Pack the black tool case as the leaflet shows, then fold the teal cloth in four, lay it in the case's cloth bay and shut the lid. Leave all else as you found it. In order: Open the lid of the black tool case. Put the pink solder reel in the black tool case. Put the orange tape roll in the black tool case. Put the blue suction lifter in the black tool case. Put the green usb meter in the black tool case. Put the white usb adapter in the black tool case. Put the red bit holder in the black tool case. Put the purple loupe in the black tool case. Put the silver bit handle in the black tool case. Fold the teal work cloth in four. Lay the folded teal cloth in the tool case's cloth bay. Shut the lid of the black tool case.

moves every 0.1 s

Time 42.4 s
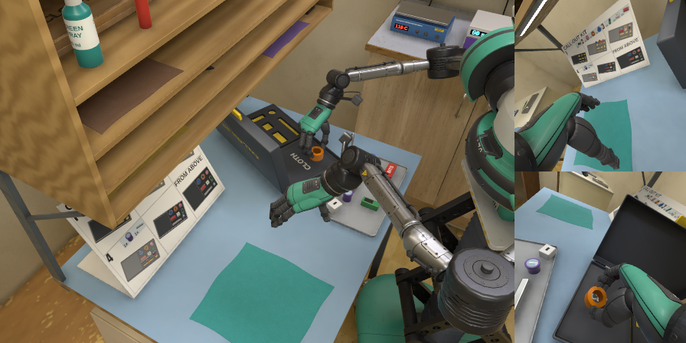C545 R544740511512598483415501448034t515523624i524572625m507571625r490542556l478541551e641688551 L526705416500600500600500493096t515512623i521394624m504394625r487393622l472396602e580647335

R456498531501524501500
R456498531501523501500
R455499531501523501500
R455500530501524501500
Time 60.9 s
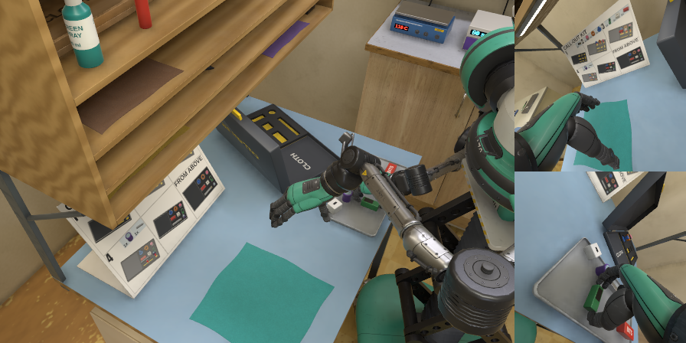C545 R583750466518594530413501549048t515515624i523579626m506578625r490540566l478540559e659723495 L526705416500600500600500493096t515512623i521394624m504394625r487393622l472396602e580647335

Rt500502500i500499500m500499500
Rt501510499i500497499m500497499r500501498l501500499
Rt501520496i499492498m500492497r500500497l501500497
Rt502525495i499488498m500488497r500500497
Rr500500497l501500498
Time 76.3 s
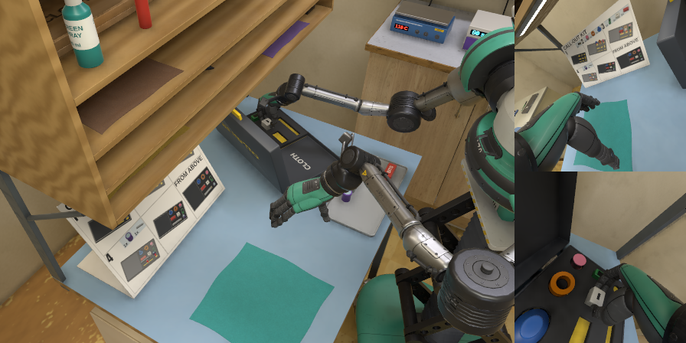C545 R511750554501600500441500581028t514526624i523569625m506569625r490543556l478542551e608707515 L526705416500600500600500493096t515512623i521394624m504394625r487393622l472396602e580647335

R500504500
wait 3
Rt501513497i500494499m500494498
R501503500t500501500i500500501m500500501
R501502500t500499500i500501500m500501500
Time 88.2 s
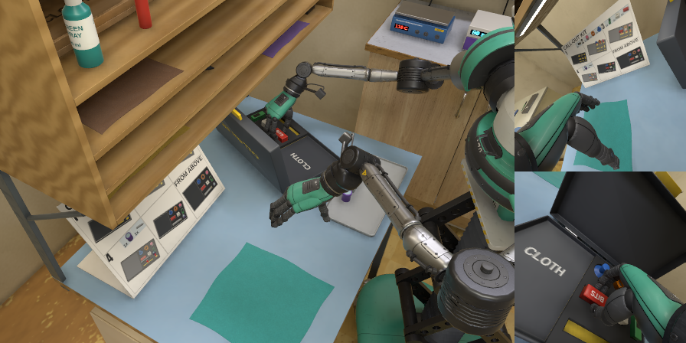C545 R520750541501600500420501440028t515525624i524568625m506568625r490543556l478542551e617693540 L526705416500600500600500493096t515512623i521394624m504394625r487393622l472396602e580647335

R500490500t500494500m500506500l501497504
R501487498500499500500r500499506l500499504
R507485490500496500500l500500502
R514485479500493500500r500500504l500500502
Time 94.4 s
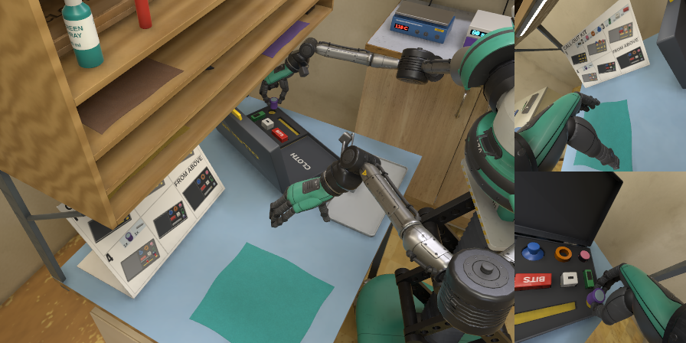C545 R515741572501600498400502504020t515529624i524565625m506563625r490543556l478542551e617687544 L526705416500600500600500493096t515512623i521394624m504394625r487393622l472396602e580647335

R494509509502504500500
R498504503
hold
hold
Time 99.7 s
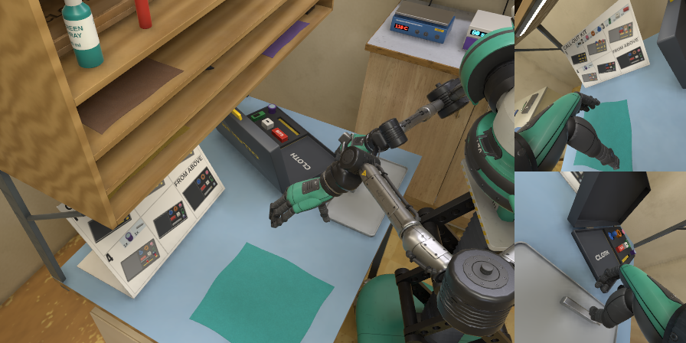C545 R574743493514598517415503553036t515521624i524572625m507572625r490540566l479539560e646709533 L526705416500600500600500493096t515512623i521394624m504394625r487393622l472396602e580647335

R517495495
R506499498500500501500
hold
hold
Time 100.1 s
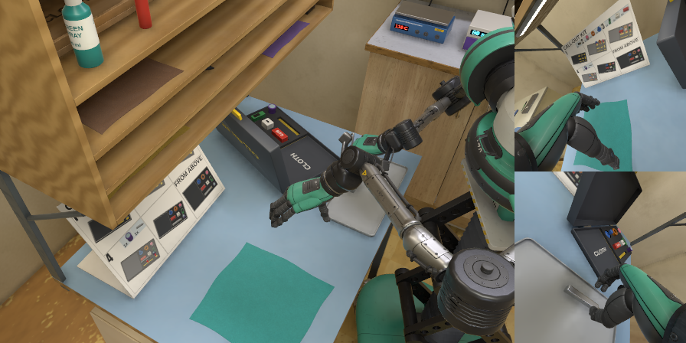C545 R578742491511598516416500554036t515521624i524572625m507572625r490540566l479539560e649707535 L526705416500600500600500493096t515512623i521394624m504394625r487393622l472396602e580647335

hold
hold
R500510501500498500500t500504500i500496500m500496500
R500520500500496500500t501506500i499497500m500498500l500500499
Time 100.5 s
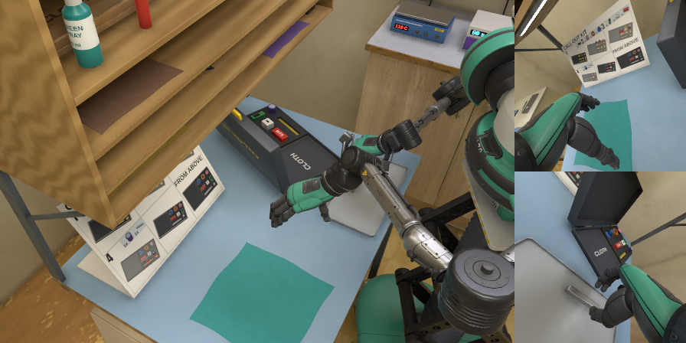C545 R578743492511598516415501552034t515522624i524571625m507571625r490540566l479539560e650707535 L526705416500600500600500493096t515512623i521394624m504394625r487393622l472396602e580647335

R501522500t500501500i500499500l500501500
R501518500t500502500i500499500m500499500
R501510500t501511498i499494499m500494499r500501498l500500498
Rt500502500i500499500m500499500r500501500l500499500
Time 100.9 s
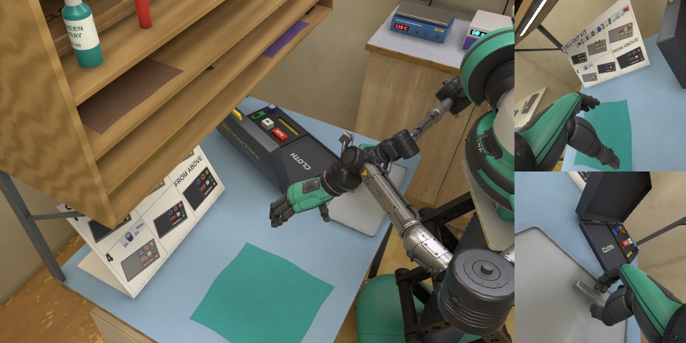C545 R578751492510598517414501550024t515528624i524567625m506568625r490540565l479539559e652707535 L526705416500600500600500493096t515512623i521394624m504394625r487393622l472396602e580647335

R500500500t501509498i499495499m500495499r500500499l500500499
Rt499495501i501502501m500502501r500500501l500500501
Rt499498501i500500501m500499501
Rt499500502i501497501m500497501r500500501
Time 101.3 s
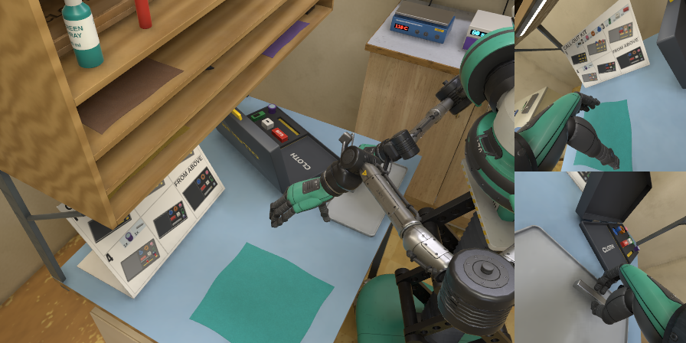C545 R578751492510598517414501550022t515529624i524566626m507567625r490540565l478539559e652707535 L526705416500600500600500493096t515512623i521394624m504394625r487393622l472396602e580647335

Rt500503500i500494500m500495500
Rt500505500i500493500m500495500
Rt500506500i500494500m500495500
Rt500504500i500494500m500495500
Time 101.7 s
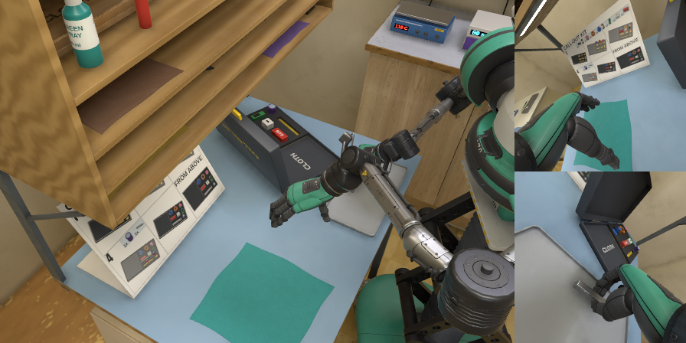C545 R578751492510598516414501550012t515533625i524560626m507560626r490540566l478539559e652707535 L526705416500600500600500493096t515512623i521394624m504394625r487393622l472396602e580647335

Rt500501499i500497499m500499499
Rt501511496i498493497m499496497r500500499l501500499
Rt502521492i498490496m499492496r500500497l501500497
Rt503527489i497487495m499489495
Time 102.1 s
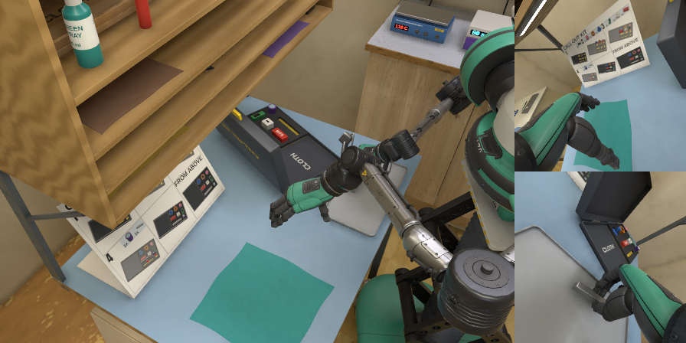C545 R578751492510598516414501550009t514534624i524558626m506559625r490540565l479539558e652707535 L526705416500600500600500493096t515512623i521394624m504394625r487393622l472396602e580647335

R499498500500499499500r500500497l501500497
R493488501500499497500t504525490r500500497
R484480504500498493500t504524490m500489495l500500498
R468489509500495487500r500500497l500500498
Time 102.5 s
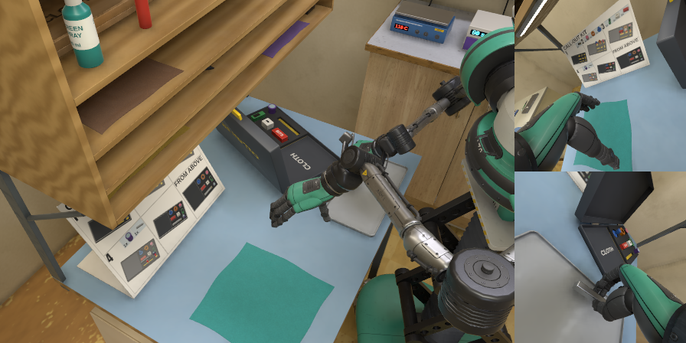C545 R575747492515597517413505549008t514535624i523558626m506559625r490540561l479539555e648708534 L526705416500600500600500493096t515512623i521394624m504394625r487393622l472396602e580647335

R455500515500491484500
R457495524499485489500r500501497l500501498
R468485533498480497500e491477525
R482477540496478506500
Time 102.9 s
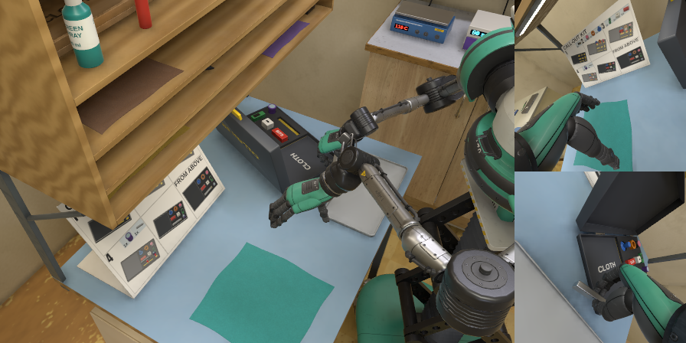C545 R558744502527594520407521530008t515535624i523558626m507559625r490541558l479540553e636704537 L525706416500600500600500493096t515512623i521394624m504394625r487393622l472396602e580647335

R491473543494478511500r499501499l500501499
R490481544495477511500
R483493545497477509500
R476504544499478506500r500501499l500501499
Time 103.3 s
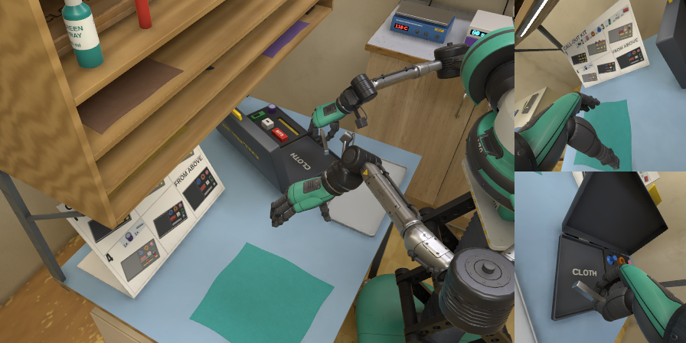C545 R552737522507598519400508496008t515535624i523558626m507559625r490542557l478541552e648685553 L526705416500600500600500493096t515512623i521394624m504394625r487393622l472396602e580647335

R472509544500479504500
R471508545500479503500
R471504546499478503500
R470500547499477503500
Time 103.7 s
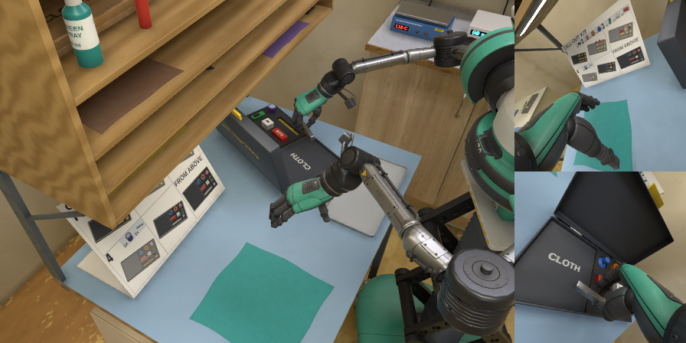C545 R539740541497598519407504464008t515535624i523558626m507559625r490542556l478542551e644680555 L526705416500600500600500493096t515512623i521394624m504394625r487393622l472396602e580647335

R471500544499478503500
R479507531499484502500
R488514517500491501500
R495511507501496501500
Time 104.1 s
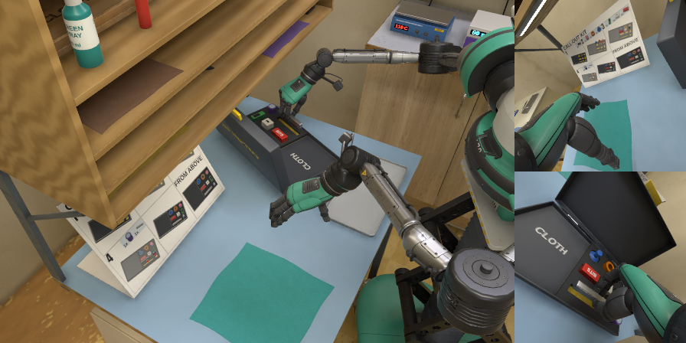C545 R529743555491598515418501442008t515535624i523558626m507559625r490542556l478542551e633685551 L526705416500600500600500493096t515512623i521394624m504394625r487393622l472396602e580647335

R499504502
hold
R501500500500500500500
hold
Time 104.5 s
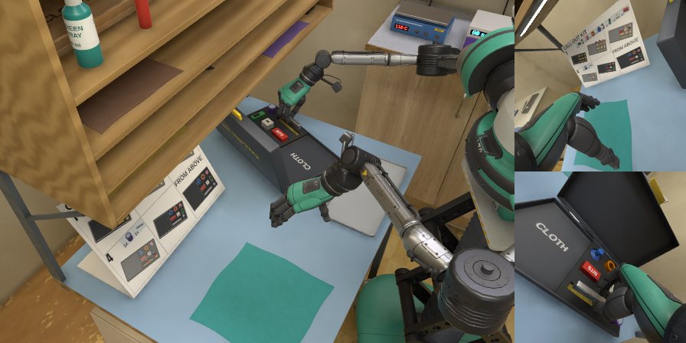C545 R529745555490598515419501441008t515535624i523558626m507559625r490542556l478542551e633686551 L526705416500600500600500493096t515512623i521394624m504394625r487393622l472396602e580647335

hold
hold
R500501500500501500500
R500503500500503500500
R500505500500504500500
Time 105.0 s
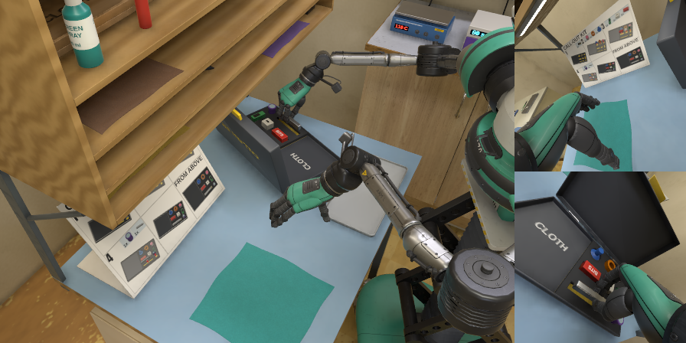C545 R529746555490598515418501443008t515535624i523558626m507559625r490542556l478542551e633686550 L526705416500600500600500493096t515512623i521394624m504394625r487393622l472396602e580647335

R500504500500504500500
R500504500500504500500
R500504500500503500500
R499504500500502500500
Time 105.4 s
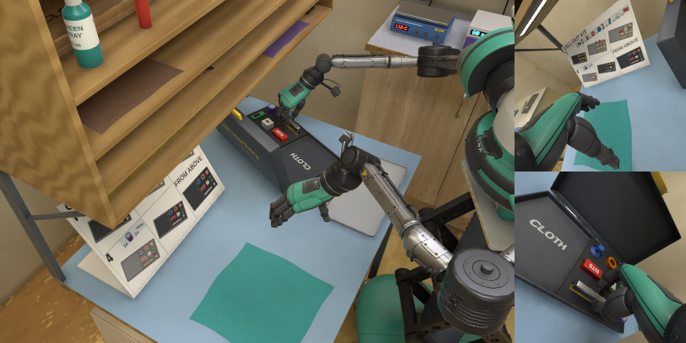C545 R529748555491598516415501448008t515535624i523558626m507559625r490542556l478542551e633687550 L526705416500600500600500493096t515512623i521394624m504394625r487393622l472396602e580647335

R500503500
R500503500
R500503500
R500504500
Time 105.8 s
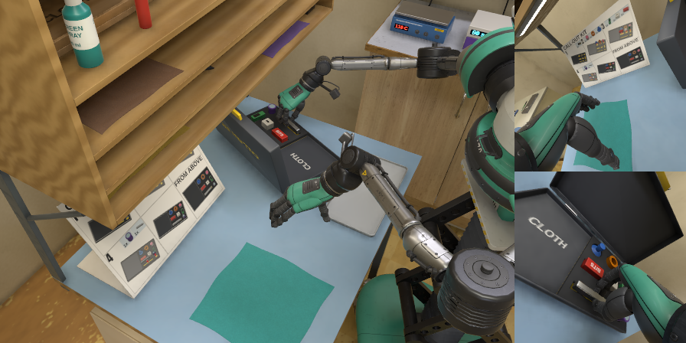C545 R528749555491598516414501448008t515535624i523558626m507559625r490542556l478542551e633688550 L526705416500600500600500493096t515512623i521394624m504394625r487393622l472396602e580647335

R500504500
R500504500
R501504501
hold
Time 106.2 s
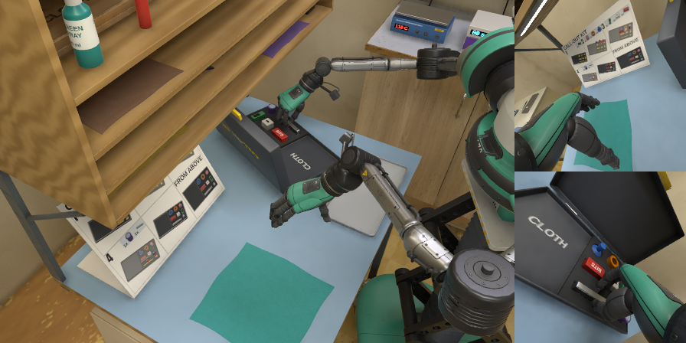C545 R528750555491598516414500448008t514535624i523558626m507559625r490542556l478542551e633688549 L526705416500600500600500493096t515512623i521394624m504394625r487393622l472396602e580647335

hold
Rt504518494i499490496m499491496
Rt501506498i500497499m499497499
R501503500t500499500i500501500m500501500
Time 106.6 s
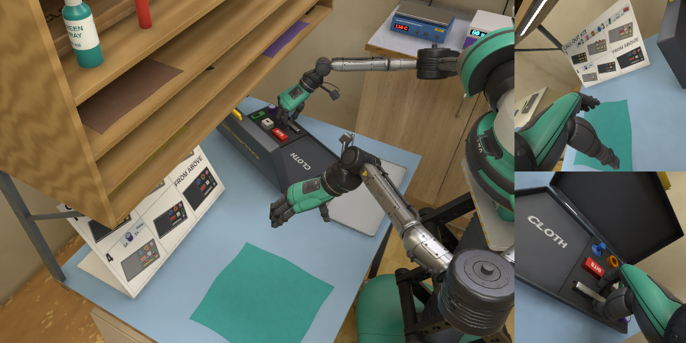C545 R528750555491598516414500448010t514534624i524558625m507560625r490542556l478542551e633688549 L526705416500600500600500493096t515512623i521394624m504394625r487393622l472396602e580647335

R501502500i499502500
Rt500499500i499503500m501502500
R501501500t500499499i500503500m500503500
R501499500t500495500i500508501m500506500r500499501l500499501
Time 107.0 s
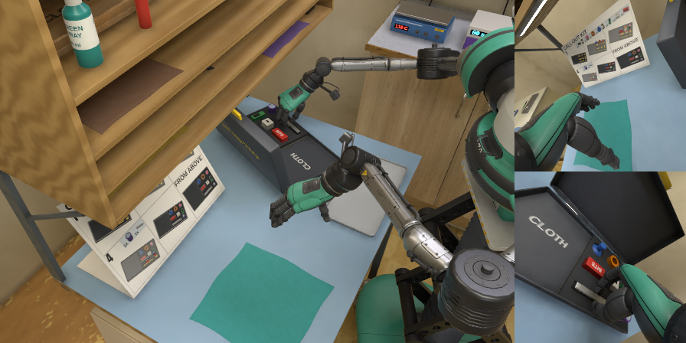C545 R529750555491598516414501448015t514532624i523560625m507563625r490542556l478542551e633688549 L526705416500600500600500493096t515512623i521394624m504394625r487393622l472396602e580647335

R500496500t501495500i501509500m499504500r500497503
R500491500t501497500i501508500r500499506l501498505
R500486500t501499500i500501500r500499505l501499503
R500480500l501499505
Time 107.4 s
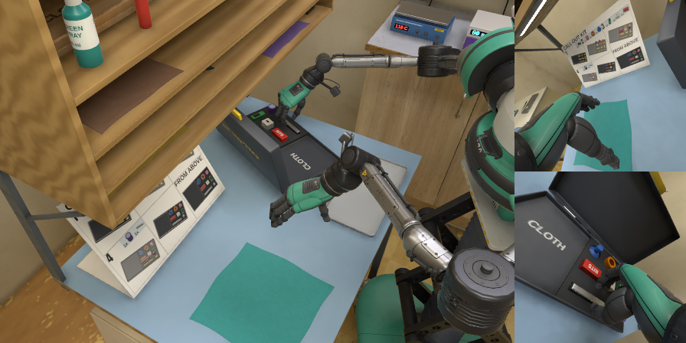C545 R528746555491598516414501448024t515528624i524568626m506566625r490540562l478540555e633687550 L526705416500600500600500493096t515512623i521394624m504394625r487393622l472396602e580647335

R500475500r500500502l500499504
R500474500i500499500r500500502
R500477500r500500502
R500486500r500500502l501500501
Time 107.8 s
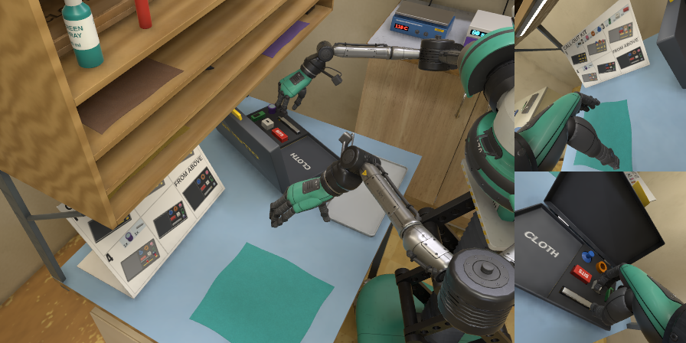C545 R528736555491598516414501448024t515527624i523566626m506566625r490540564l478539559e634683553 L526705416500600500600500493096t515512623i521394624m504394625r487393622l472396602e580647335

R501495500r500500502
hold
R500500500
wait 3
Rt500496501i500505501m500497498
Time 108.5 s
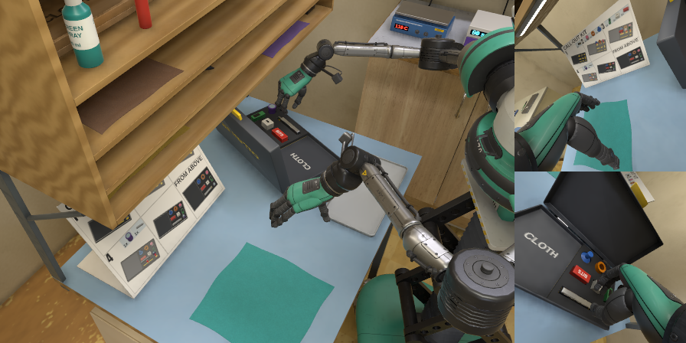C545 R528735555491598516414501448024t515527624i523566626m506566625r490540566l479539559e634682553 L526705416500600500600500493096t515512623i521394624m504394625r487393622l472396602e580647335

Rt500484503i498518503m499484486
Rt500471501i495530500m499477467
Rt500468498i495531497m500485462
Rt500477496i494520495m501496471
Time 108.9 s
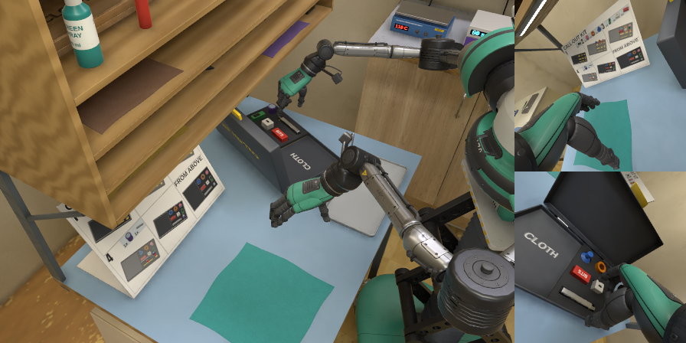C545 R528735555491598516414501448055t515500626i519597626m505543592r490540566l479539559e634682553 L526705416500600500600500493096t515512623i521394624m504394625r487393622l472396602e580647335

Rt500488497i496509497m501499486
Rm500498493
Rm500500495
hold
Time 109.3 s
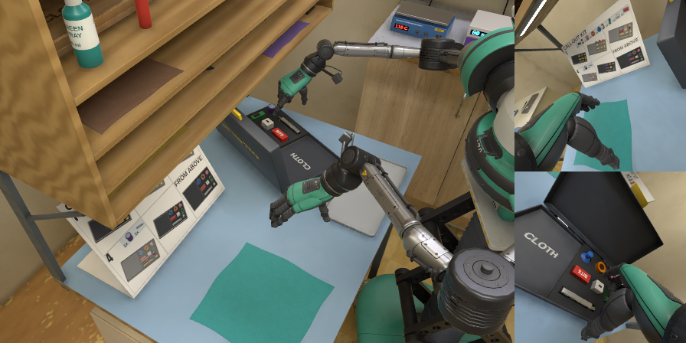C545 R528735555491598516414501448071t515488623i515606623m506543576r490540566l479539559e634682553 L526705416500600500600500493096t515512623i521394624m504394625r487393622l472396602e580647335

hold
hold
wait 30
R504506512
R507513525
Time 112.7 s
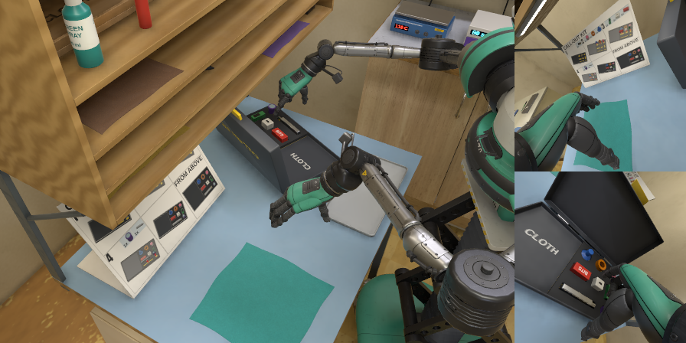C545 R529737559492598516414501448072t515488623i515606623m506544574r490540566l479539559e635682553 L526705416500600500600500493096t515512623i521394624m504394625r487393622l472396602e580647335

R508518534
R508519536
R506517529
R504516518
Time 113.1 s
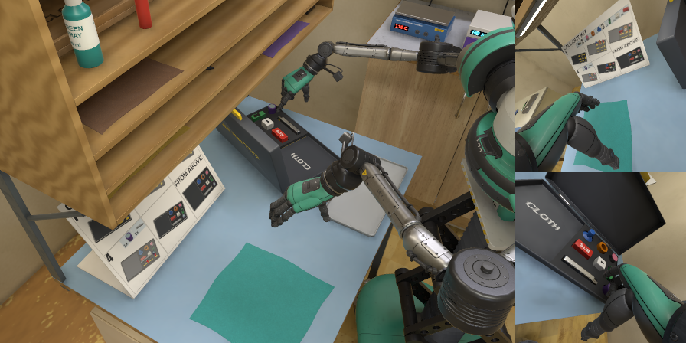C545 R532745572491598515414501448072t515488623i515606623m506544574r490540566l479539559e633684552 L526705416500600500600500493096t515512623i521394624m504394625r487393622l472396602e580647335

R503514509
R501511502
R502507498
R503503496
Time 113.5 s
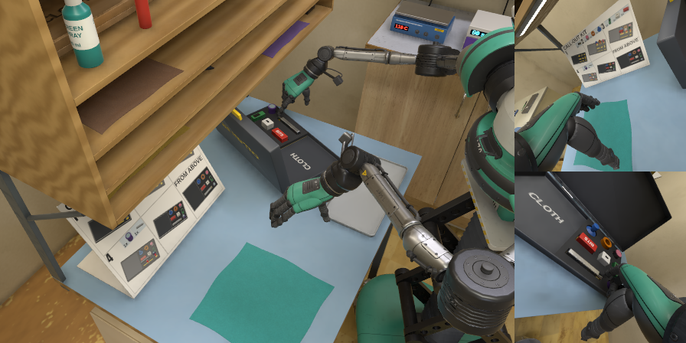C545 R533750573492598516414501448072t515488623i515606623m506544574r490540566l479539559e632686550 L526705416500600500600500493096t515512623i521394624m504394625r487393622l472396602e580647335

R503501495
R503501495
R503500496
R503500497
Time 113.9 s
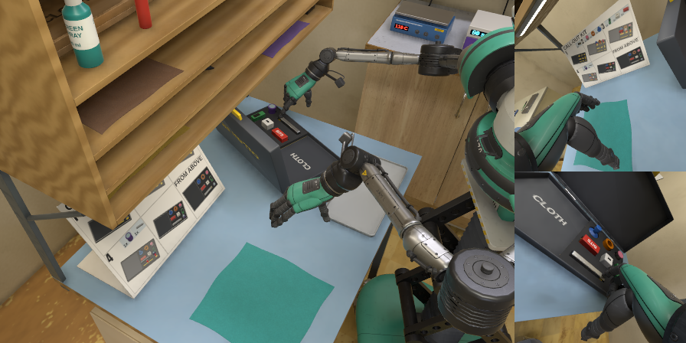C545 R535750571492598516414501448072t515488623i515606623m506544574r490540566l479539559e635686551 L526705416500600500600500493096t515512623i521394624m504394625r487393622l472396602e580647335

hold
R500498499
R499493500
R499487501
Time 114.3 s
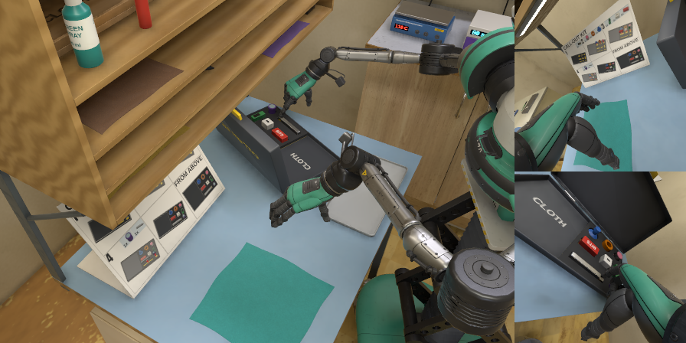C545 R535748571491598516414501448072t515488623i515606623m506544574r490540566l479539559e635686551 L526705416500600500600500493096t515512623i521394624m504394625r487393622l472396602e580647335

R500481499
R500479497
R500486497
R500494499
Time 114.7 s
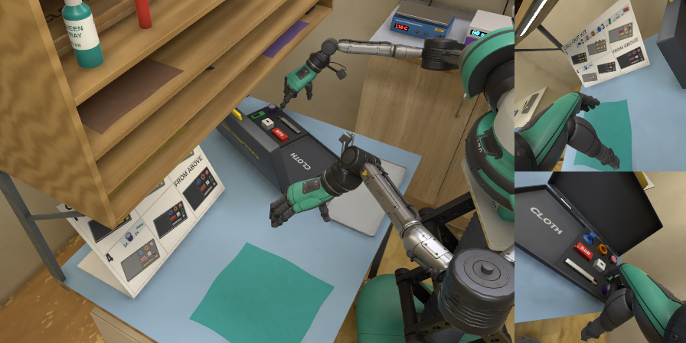C545 R534741570491598516414501448072t515488623i515606623m506544574r490540566l479539559e636683553 L526705416500600500600500493096t515512623i521394624m504394625r487393622l472396602e580647335

hold
hold
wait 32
Li499500500m500507500r500502500
Li497500500m500533494r500520501l501508504
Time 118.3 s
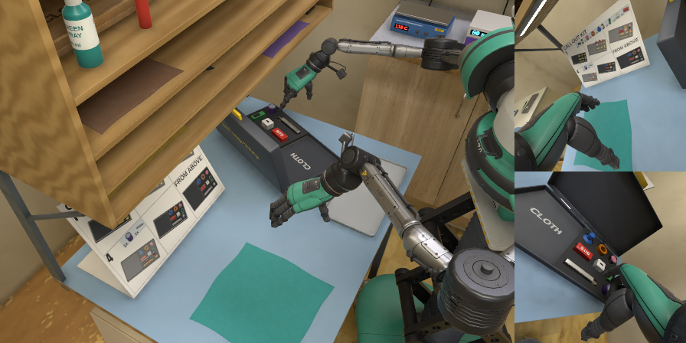C545 R534741570491598516414501448072t515488623i515606623m506544574r490540566l479539559e636682553 L526705416500600500600500493096t515512623i521394624m504396625r488394622l472396602e580647335

Li496500500m501555473r501552487l503537506
Li496500500m502549457r502561457l507561486
Li497500500m502525462r502539448l506551460
Lm501507480r501512463l504524457
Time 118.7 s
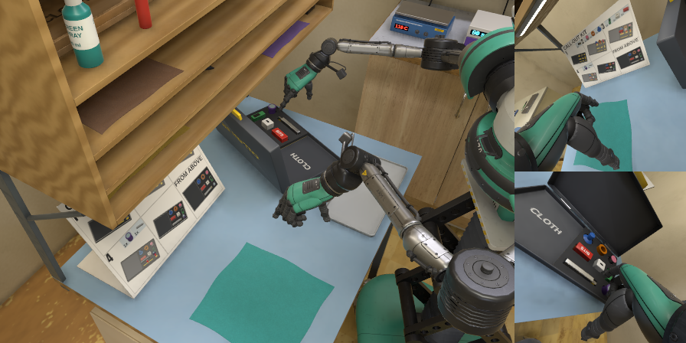C545 R534741570491598516414501448072t515488623i515606623m506544574r490540566l479539559e636683553 L526705416500600500600500493072t515512623i516395624m506455584r489460581l479458588e580647335

Lm500502493r501501489l500503476
Lm500500495r500500498l501500492
Lm500500496r500500498l501500498
Ll501500498
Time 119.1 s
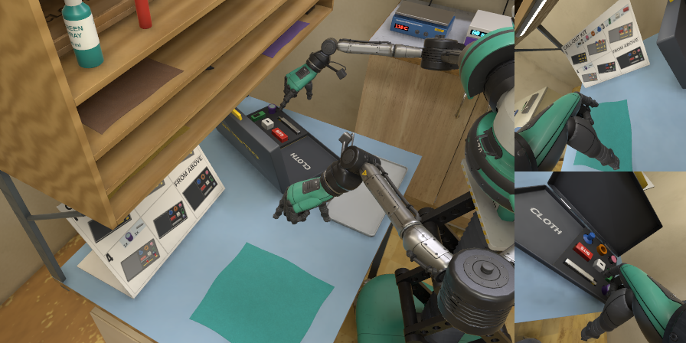C545 R534741570491598516414501448072t515488623i515606623m506544574r490540566l479539559e636683553 L526705416500600500600500493071t515512623i515396624m506456575r490460568l479462563e580647335

Lr500500498l500500498
Ll500500498
Lr500499499
Ll500500499
hold
R501500491501497500500t500511502i500488502 L496504494499502500500t500495501i500505501
R501500474503492501500t500516502i500482502 L488512485498505500500t500489501i500511501
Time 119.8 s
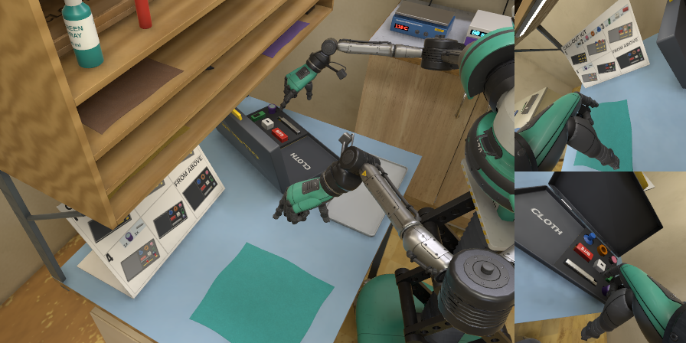C545 R535741569491598516415501447067t515491624i515602624m506544574r490540566l479539559e637682553 L525706415500600499600500492068t515511623i515398625m506457574r490460566l479462560e580647334

R501499459504488501500t500515501i500484501 L481520476497508501500t500488501i500512500
R502499450505486501500t500511500i500488500 L477526470496509501500t500487500i500508499l500499499
R502499446505484501500t500510500i500490500 L475528466495510501500t500488500i500508499
R502499445505484502500t500506500i500495500e501500500 L474528466495511501500t500487500i500512500
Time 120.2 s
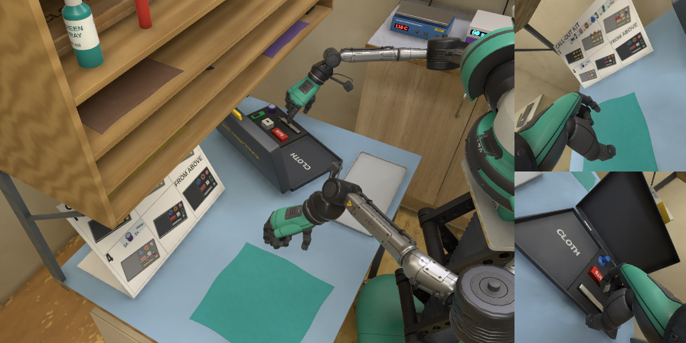C545 R535741549485597521428504431039t515508625i515582625m506544574r490540566l479539559e640682554 L516716403499600493598500479045t515494624i515412625m506457574r490460566l478461560e584651330

R502500446504484502500t500504500i500496500e498502499 L474528467496511502500t500494500i500506500
R502500446504483502500t500503500 L474527467496511502500t501481498i501519498m500500498r500500498l501500498e504505496
R502500446504483502500 L475528467496511502500t500498500i500502500m501500500r500501500l501500500e501505499
R502499446504483503500t500499500 L474529468496510503500t500495500i500506500m501500500r500501500
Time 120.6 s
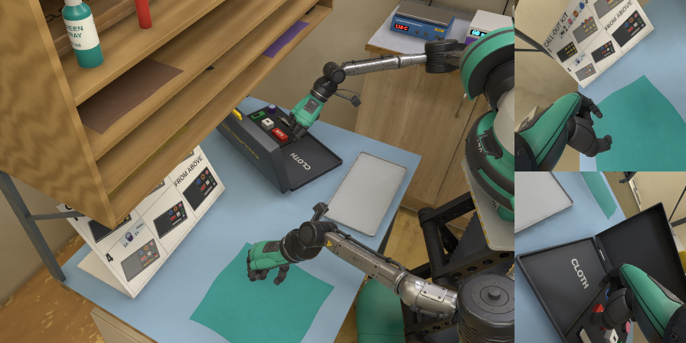C545 R535740525476594523447508415033t515513625i515578625m506544574r490540566l479539559e638684552 L504729388496599487593499463022t516479624i516428625m506457573r490460565l479461558e585654328

R503500446503483504500t500506499i500492499m500500499r500500499l500500499 L475530467496510503500t499506501i499494501m500500501r500500501
R503498447503483504500t500502500i499500500m501500500r500501500l500501500 L474526467496511503500
R503500447503483504500i500502500m500500501l500500501 L477524471496509503500t500503500
R502500447503483504500t500499500m500500501r500500501l500500501 L483521478497507502500i500498500
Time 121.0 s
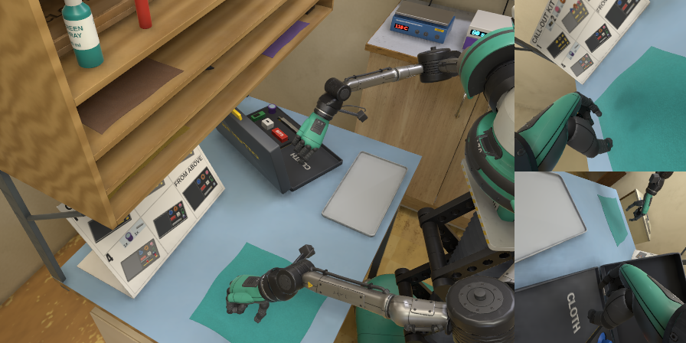C545 R536740501465591521470510405030t515516625i515577625m507544574r490541566l479539560e634690548 L493741374490598482586500450030t515484625i515423626m506457574r490460566l479461559e584658330

R501500447502483504500 L490514487498504502500
R499501447501484504500 L495506494
R497501448501484503500
R495501449501483503500
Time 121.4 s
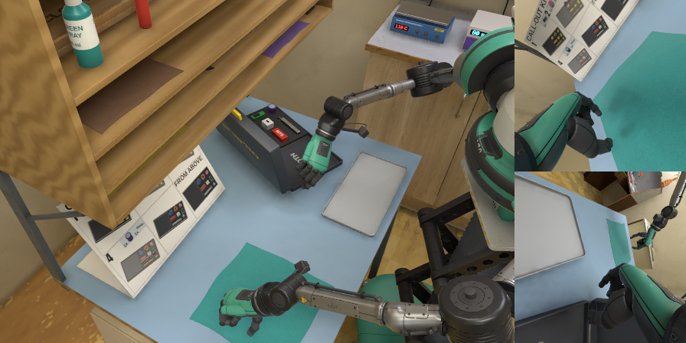C545 R535741478456589513494512401031t515515624i515578625m506544575r490540566l479539560e625697540 L490745370488597481584500446030t515484624i515422626m506457574r490460566l479461559e583660332

R492501448500483502500
R490502449500483501500
R488503450499483501500
R487504450498483500500
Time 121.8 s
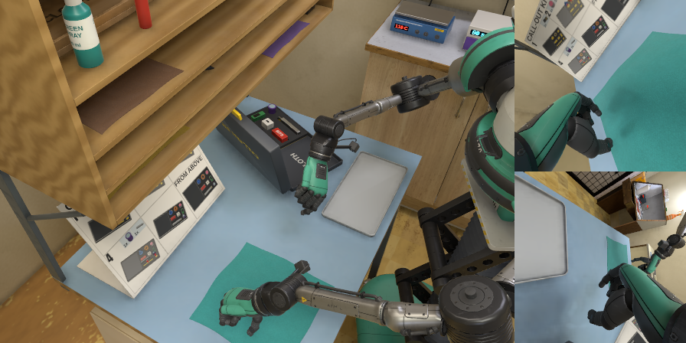C545 R531742454452588501520512403031t515515624i515578625m506544575r490540566l479539560e612702527 L490745370488597481585500447030t515484624i515422626m506457574r490460566l479461559e583660332

R486504450498482498500
R484503451497480497500
R482503452496479497500
R481503452496479496500
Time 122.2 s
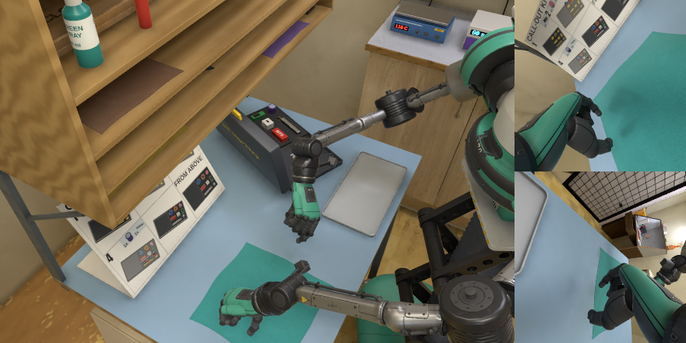C545 R524744432458589484548507413031t515515624i515578625m506544575r490540566l479539560e597700508 L490745370488597481585500447030t515484624i515422626m506457574r490460566l479461559e583660332

R483503457496482496500
R487505467497486496500
R492506480498491498500
R496504492499496499500
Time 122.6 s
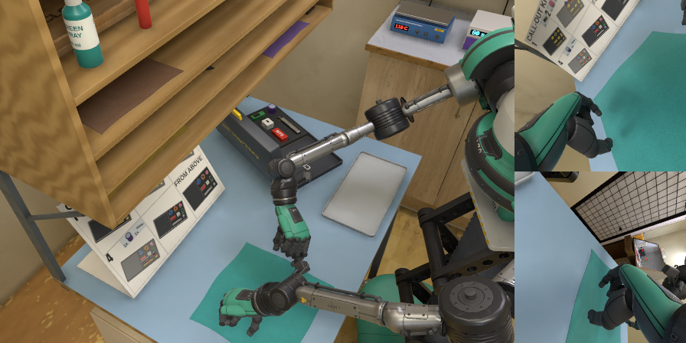C545 R519746416468590471567499426031t515515624i515578625m506544575r490540566l479539560e587692487 L490745370488597481585500447030t515484624i515422626m506457574r490460566l479461559e583660332

hold
R500500501
hold
hold
